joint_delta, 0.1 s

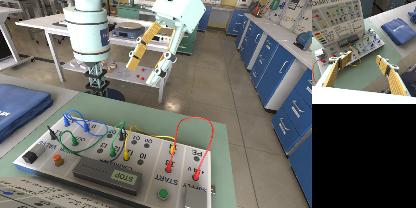R joints 37 55 74 -42 60 116, 669 -727 1052, -36 -45 -82, -78 62 0, 104. Torso joints 226. Camera 808 -1166 1279, -15 78 -61, 97 25 8

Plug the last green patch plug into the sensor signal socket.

done
